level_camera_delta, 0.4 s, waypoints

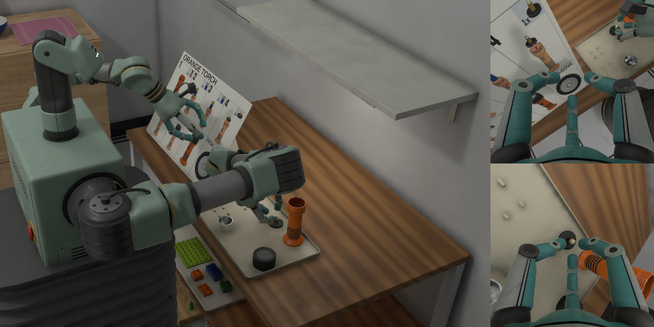R 104 1027 1324, 55 80 25, 72 -30 -63, 23, tips 0 -19 147, 17 10 146, -16 10 146. L -105 884 1496, 66 75 5, 30 -21 -93, 43, tips 0 30 147, 26 -15 146, -26 -15 147. Base. Camera 1079, 2 55 83, 100 -3 0

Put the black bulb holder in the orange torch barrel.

R515521506500499500492t500506500i497498501m503498501 L500500500500500500501t500499500i500501500m500499500 B500500500
